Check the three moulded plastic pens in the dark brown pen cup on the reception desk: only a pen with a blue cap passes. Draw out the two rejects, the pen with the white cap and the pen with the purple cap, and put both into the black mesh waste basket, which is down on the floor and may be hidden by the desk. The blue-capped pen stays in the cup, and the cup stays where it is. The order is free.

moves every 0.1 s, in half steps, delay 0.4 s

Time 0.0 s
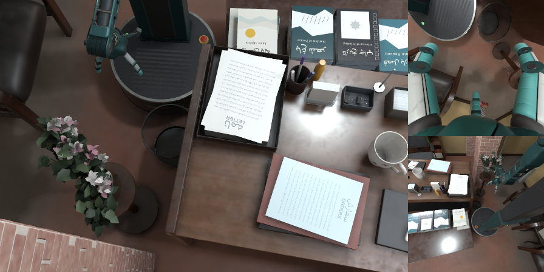C573 R411839425500600500491500400148t500416653i573542653m427542653e423755466

hold
R509494494490502501500t500501500i499499500m501499500
R526484486476504504500t500510503i487493504m513493504
R540474484469506505500t500502500i498499500m502499500
R547468479469508502500t500503499i498499499m502499499
R556466474473510498500t500506498i497498498m503498498
R565464470477512494500t500510499i492496499m508496499
R575460469482514487500t500510499i491495499m509495499
R585456470485514484500t500508500i491495499m509495499
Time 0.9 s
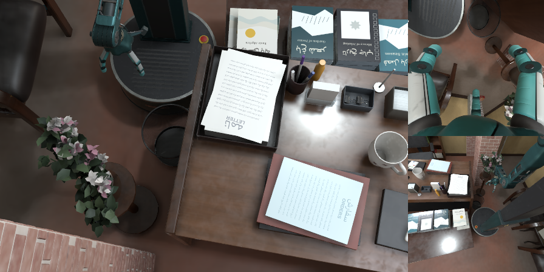C573 R416836422497599487488487402137t500422654i566538655m434538655e425757475

R594454473489516483500t500506501i490494500m510494500
R599456476493516482500t500505500i489494500m511494500
R602456476496518479500t500506500i489494500m511494500
R604458480500518477500t500507500i490494500m510494500
R605460482505520479500t500508500i490494500m510494500
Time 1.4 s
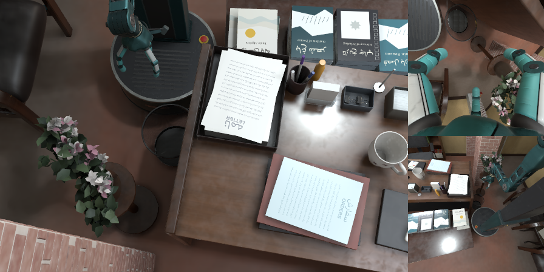C573 R436825414501594467474469409113t500434652i556532652m444532652e427757482

R606462486507522482500t500509500i490494500m510494500
R609462489510524485500t500509500i490494500m510494500
R608464493514526486500t500509500i490494500m510494500
R609466495517528489500t500512500i490494500m510494500
R610468496517528492500t500512500i490494500m510494500
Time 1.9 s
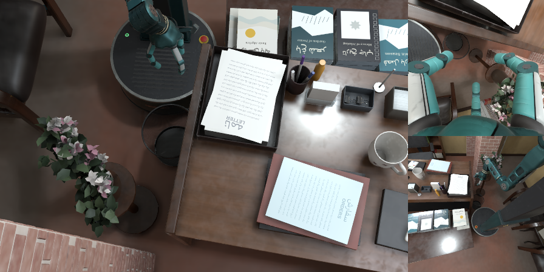C573 R463814409511593466454474415082t500444653i540523652m460523652e429757478

R610470499516530493500t500512500i496497500m504497500
R610470502516532493500t500512500i496498500m504498500
R612472503514534495500t500503499i495497498m505497498
R612472506511536495500t500512495i482490492m518490492
R610474507507536493500t500505500i500500501m500500501
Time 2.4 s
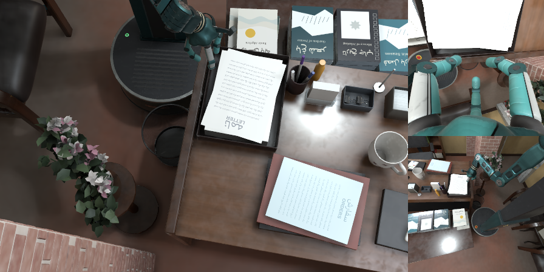C573 R491805408512596475433489427048t500462653i525515653m475515653e438755467

R609474509504536490500t500508498i493496497m507496497
R607476510503536489500t500516494i485491491m515491491
R603476511502538487500t500498502i506504502m494504502
R602478513502538487500t500493504
R599480513502538484500
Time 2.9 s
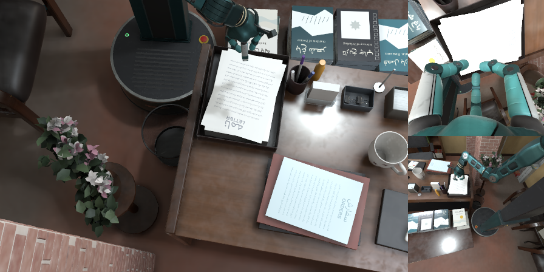C573 R520798409509598482413499451025t500475651i516509650m484509650e452749459

R599480513502536484500
R595482514503536486500
R588484513502534487500
R575486511500530489500
R552490508500520492500
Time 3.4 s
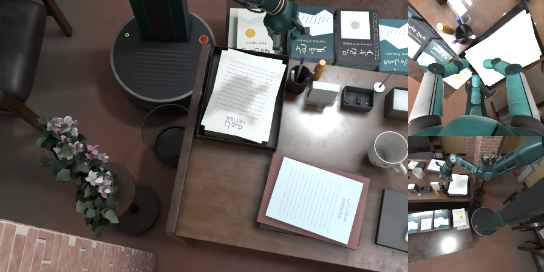C573 R545793413513597481403509479032t500475652i521512652m479512652e466743458

hold
R503500500
hold
hold
R499500499
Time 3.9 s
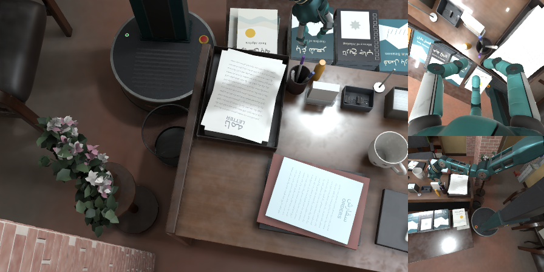C573 R566789416517596479402519507036t500474653i523513652m477513652e479734459

hold
R500500497
hold
R499500499
hold
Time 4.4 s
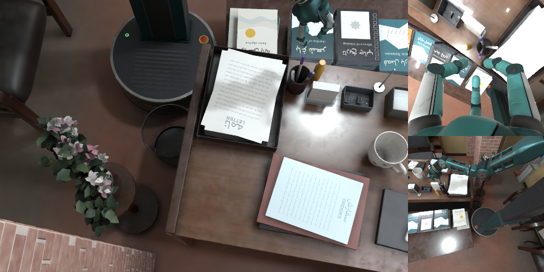C573 R566789416518596479402519507036t500474653i523513652m477513652e480734459

hold
hold
R500510500e500512500
R500528500e500528500
R499544499e500542500
R500552500e500544500
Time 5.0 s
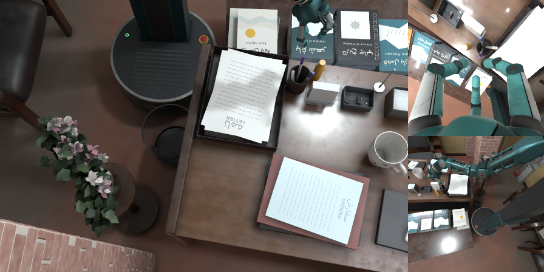C573 R566789416518596479402519507036t500474653i523513652m477513652e480734459

R500552500e500544500
R500548500e500544500
R500542500e500544500
R500530500e500544500
R500514500e500528500
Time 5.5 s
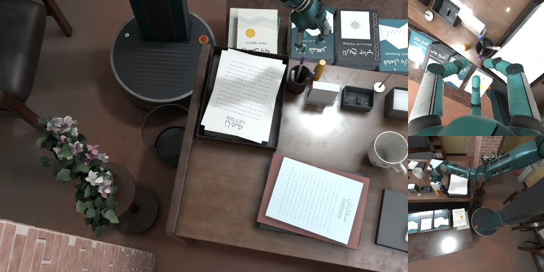C573 R566799416518596479402519507036t500474653i523513652m477513652e480741459

hold
hold
hold
hold
R497516497
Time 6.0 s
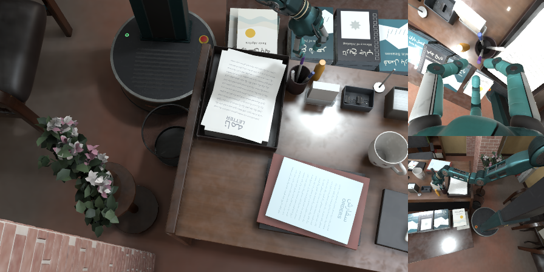C573 R566807416518596479402519507036t500474653i523513652m477513652e480752459

R497534494t500501500
R497544491i499500500m501500500
R497544491t500503500i498499500m502499500
R497542491t500502499
R499538493t500506498i494496498m506496498
R500530494t500505500i497498500m503498500
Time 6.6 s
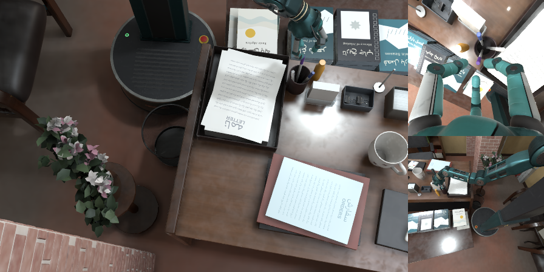C573 R566810415517596479402519507036t500474653i523513652m477513652e480751458

R499526496t500503501i497498501m503498501
R500514497t500501500i497499500m502499500
Rt500500501i499500500m501500500
Rt500500501i499500500m501500500
Rt500502500i498499500m502499500
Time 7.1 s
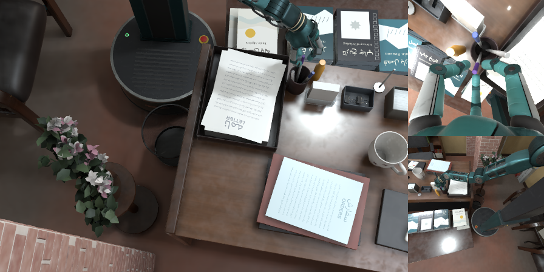C573 R565820413517596479402519507025t500480651i518510651m482510651e482748456

Rt500506499i496498500m504498500
Rm504498500
Rt500505500i496498500m504498500
Rt500504500i496498500m504498500
Rt500504500i496498500m504498500
Rt500505500i496498500m504498500
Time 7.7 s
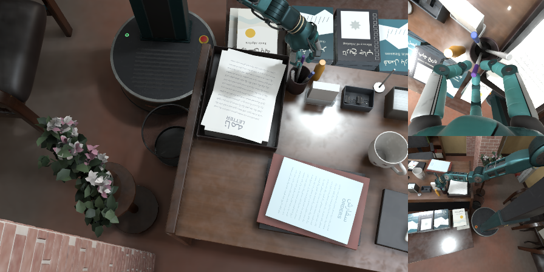C573 R565822413518596479402519507018t500483652i515509652m485509652e483747455

Rt500501499i498499499m502499499
Rt500504497i494497496m506497496
Rt500507495i490494493m510494493
Rt500508496i489494494m511494494
hold
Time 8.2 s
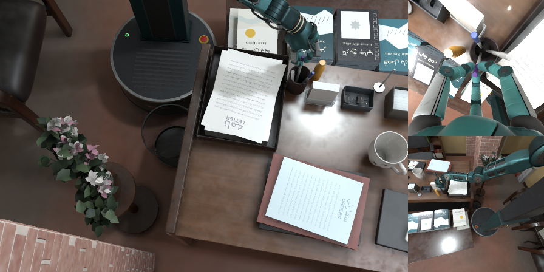C573 R565822413518596479402519507008t500489653i511506653m489506653e483747455

hold
hold
hold
R501498501
hold
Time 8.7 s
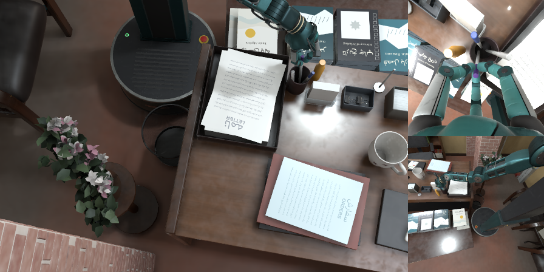C573 R565822413518596479402519507005t500490651i510506652m490506652e483747455

hold
R499500501
hold
R500498500
R500480500
R500458500
R499438501
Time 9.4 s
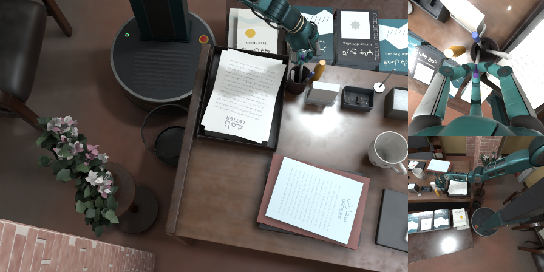C573 R565822413518596479402519507005t500490651i510506652m490506652e483747456

R500426500
R500416500
R500412500
R500420500
R499434499
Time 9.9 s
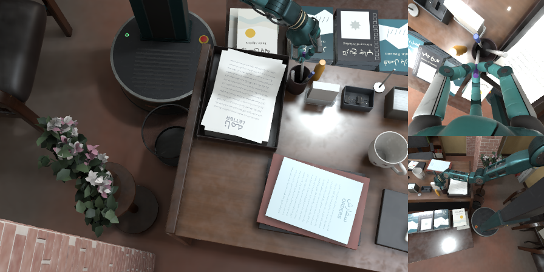C573 R565814413518596479402520507005t500490651i510506652m490506652e480750457

R499460499
R500484500
hold
hold
R486472497500502500500
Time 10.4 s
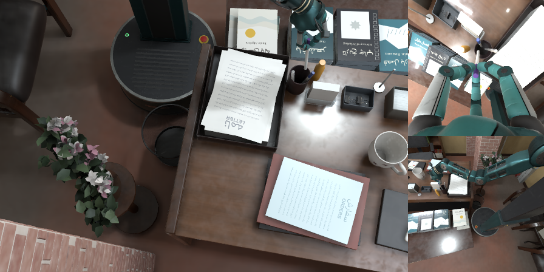C573 R565794413518596479402520507005t500490651i510506652m490506652e480751457

R465448495500506500500
R432446491501508499500
R405462489503510500500
R391478486503512500500
R386490486503516503500
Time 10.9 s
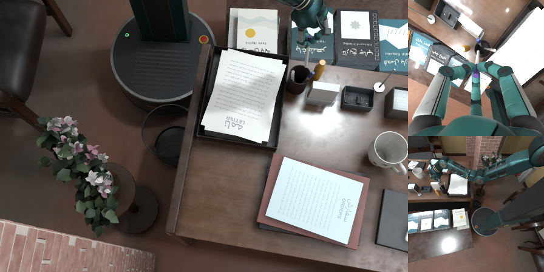C573 R564790413518596479402519507005t500490651i510506652m490506652e480751457

R384498487504518501500
R386500486504518501500
R384502484504518501500
R384502484504520501500
R383502486504520501500
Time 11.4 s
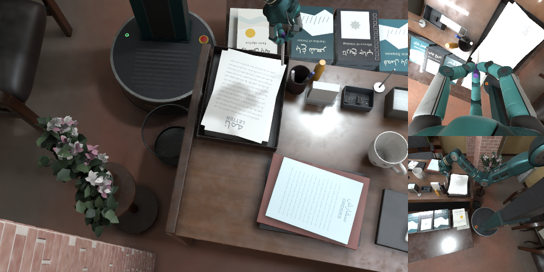C573 R541781410517596478404520517005t500490651i510506652m490506652e467760458

R383502486504522501500t500506497m510494494
R383502486506524500500
R386504486504526499500
R386506486504528499500
R383510486504530501500
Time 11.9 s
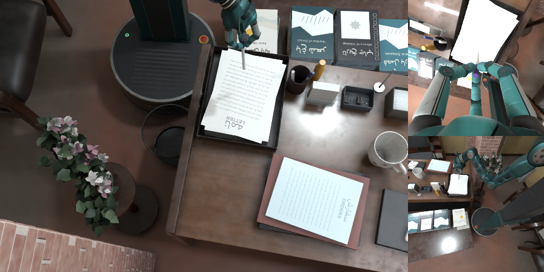C573 R512781406514597479408520534005t500490651i510506652m490506652e451768462

R386516486503530500500
R388522486503530500500
R390530487503532500500
R394540486503532500500
R405558489501530499500
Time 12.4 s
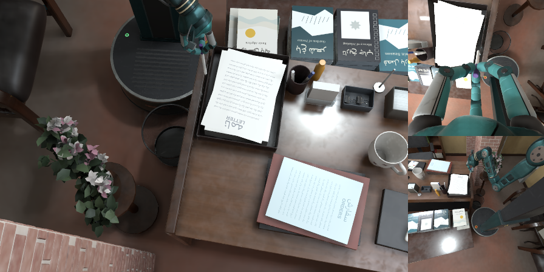C573 R485781403511597480417520553005t500490651i510506652m490506652e437772467

R421572490500526500500
R446578494500518503500
R470574495500510503500
R487548498
hold
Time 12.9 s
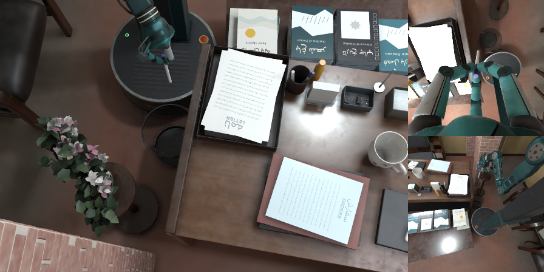C573 R456789399507598480435520574005t500490651i510506652m490506652e429775477

R500502500
hold
hold
R500504500
R500514500e500514500
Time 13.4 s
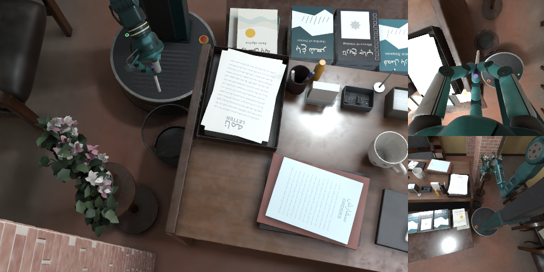C573 R446805398504598480444519581005t500490651i510506652m490506652e427775485

R500524500e500526500
R500534500e500538500
R500540500e500540500
R500550500e500544503
R500552500e500544503
R500550500e500544503
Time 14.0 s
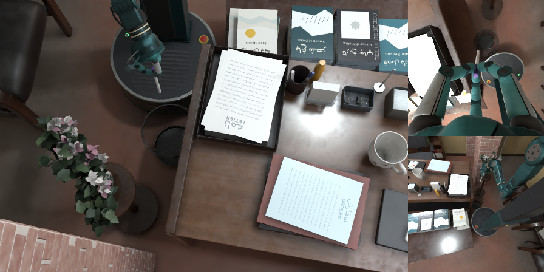C573 R446808398504598480444519581005t500490651i510506652m490506652e427778485

R500544500e499542501
R500542500e500542500
R500540500e500544500
R500542500e500544500
R500544500e500544500
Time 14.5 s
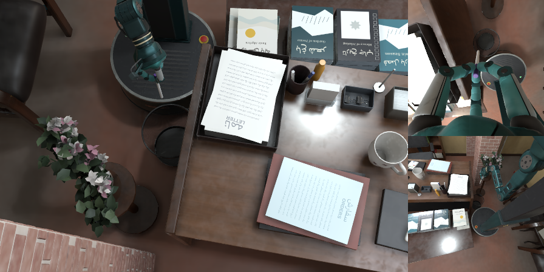C573 R446820398504598480444519581005t500490651i510506652m490506652e427789486

R500544500e500544500
R500544500e500544500
R500544500e500544500
R500542500e500544500
R500542500e500544500
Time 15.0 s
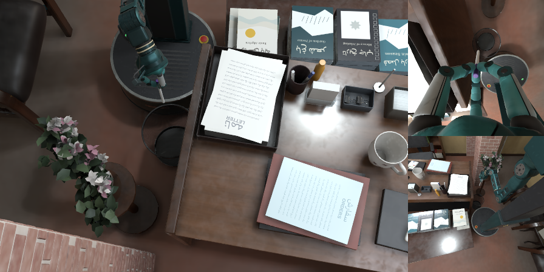C573 R446831398504598480444519581005t500490651i510506652m490506652e427800486

R500542500e500544500
R500544500e500544500
R500542500e500544500
R500542500e500544500
R500542500e500544500
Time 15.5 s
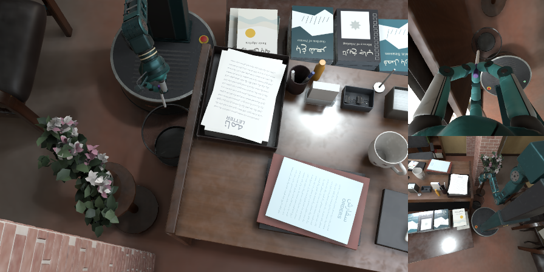C573 R446843398504598480444519581005t500490651i510506652m490506652e427811486

R500544500e500544500
R500544500e500544500
R500542500e500544500
R500536500e500544497
R500526500e501540496
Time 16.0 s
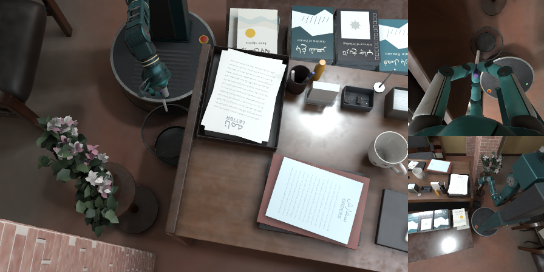C573 R446854398504598480444519581005t500490651i510506652m490506652e427823486

R500516500e500524497
hold
hold
R500502500
hold
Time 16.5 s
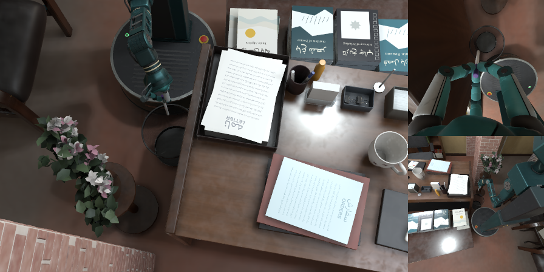C573 R446864398504598480444519581005t500490651i510506652m490506652e427834485

hold
R500502500
R500506500e500506500
R500516500e500516500
R500526500t500505498i489494494e500528500
R500534500e500536500
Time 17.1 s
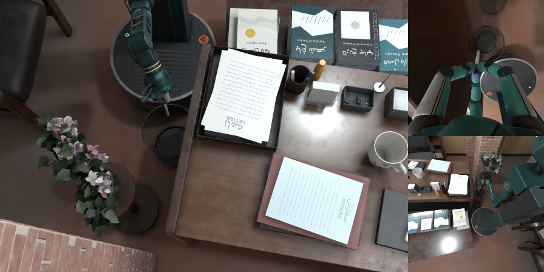C573 R446865398504598480444519581005t500490651i510506652m490506652e427835485

R500542500e500542500
R500552500e500544503
R500554500e499544504
R500550500e500542503
R500542500e500542500
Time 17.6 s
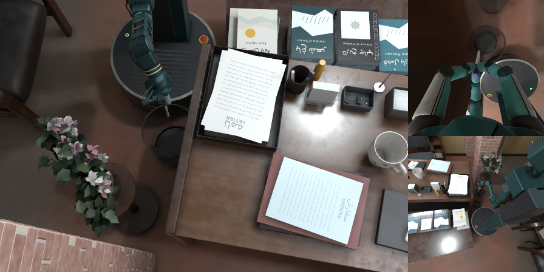C573 R446871398504598480444519581005t500490652i510506652m490506652e427840485

R500542500e500542500
R500542500e500542500
R500542500e500542500
R500540500e500542500
R500542500e500542500
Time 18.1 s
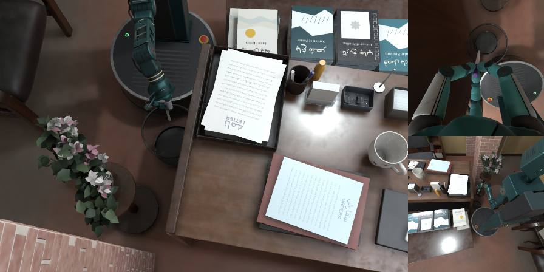C573 R446883398504598480444519581005t500490652i510506652m490506652e427851486

R500540500e500542500
R500540500e500542500
R500542500e500542500
R500542500e500542500
R500542500e500542500
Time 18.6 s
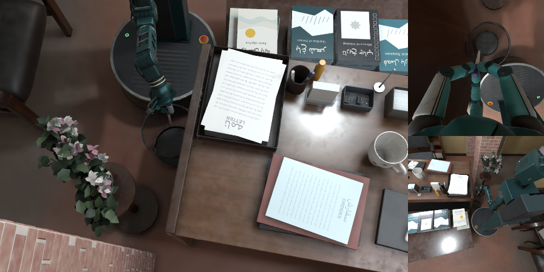C573 R446895398504598480444519581005t500490652i510506652m490506652e427862486

R500542500e500542500
R500544500e500542500
R500542500e500542500
R500538500e500542500
R500540500e500542500
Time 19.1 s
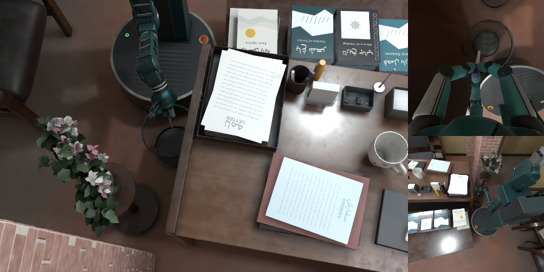C573 R446905398504598480444519581005t500490652i510506652m490506652e427873486

R500542500e500542500
R500544500e500542500
R500540500e500542500
R500532500e500542497
R500522500e501536496
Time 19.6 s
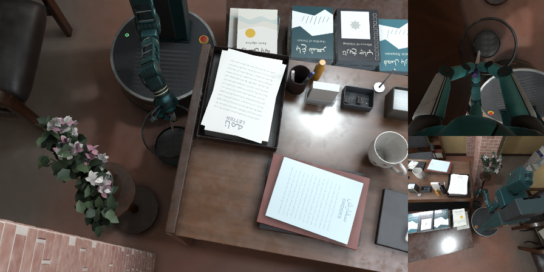C573 R446916398504598480444519581005t500490652i510506652m490506652e427883486

R500512500e500522497
hold
Rt500506497i490494494m510493494
R500502500
hold
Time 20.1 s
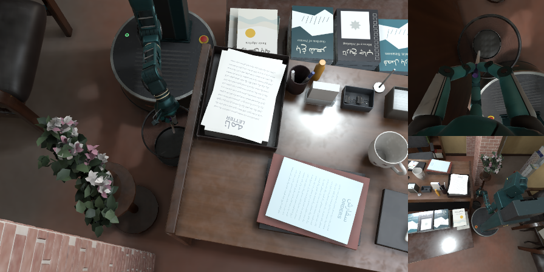C573 R446924398504598480444519581005t500490652i510506652m490506652e427894485

Rm510493494
R501516504501500499500m510493494
R503542509m510493494
R503570514504498496500m510493494
R505588517509496492500m510493494
R504598516511496489500m510493494
R503602511513496487500m510493494
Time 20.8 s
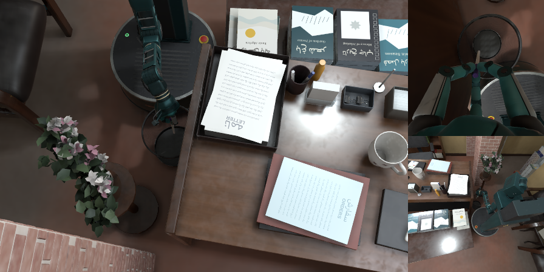C573 R446926398504598480444519581005t500490652i510506652m490506652e427895486

R501604507513496487500m510493494
R500604503509496489500m510493494
R499604501504498493500m510493494
R499604501503500497500m510493494
R500604500m510493494
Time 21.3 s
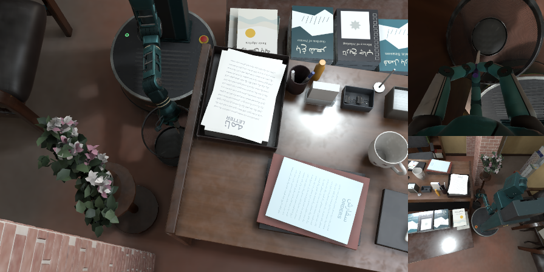C573 R448945402511599487443517580005t500490652i510506652m490506652e427895489

R500604500m510493494
R501598501m510493494
R500588503m510493494
R500572503m510493494
R499558501m510492494
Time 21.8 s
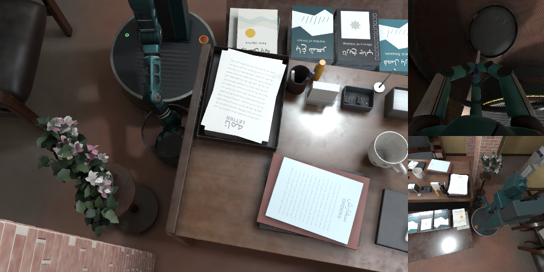C573 R448975402518598494443515580005t500490652i510506652m490506652e427895480

R499538501m510492494
R499518501m510492494
Rm509492494
Rm509492494
Rm509492494
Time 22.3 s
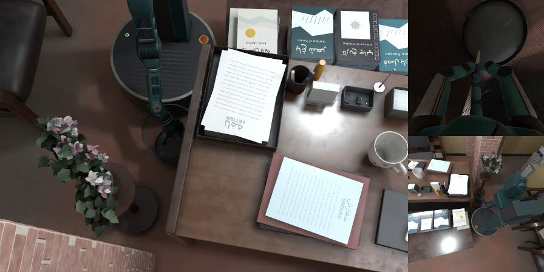C573 R448996403518598494443515581005t500490652i510506652m490506652e427892463

Rt500503499i495497497m505496497
Rt500499500i499500500m501500500
Ri501500500m499500500
Rt500498500i501501500m499501500
Rt500498500i502501500m498501500
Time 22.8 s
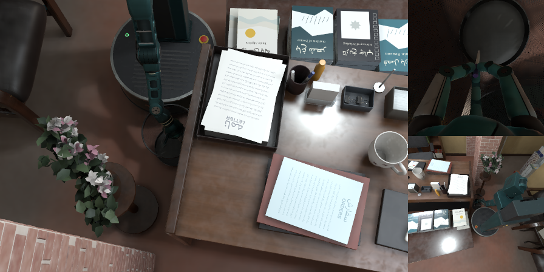C573 R448999403518598494443515580005t500490652i510506652m490506652e427891459

Rt500497500i502501500m498501500
Rt500493500i505503500m495503500
Ri505503500
hold
Rt500498500m498501500
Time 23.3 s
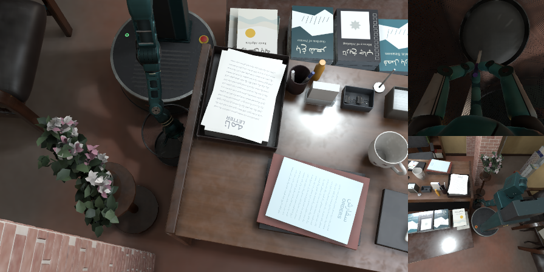C573 R448999403518598494443515580011t500487652i512507652m488507652e427891459

R500490500
R501470499
R500450500
R500428500
R500412500t500498500i502501500m498501500
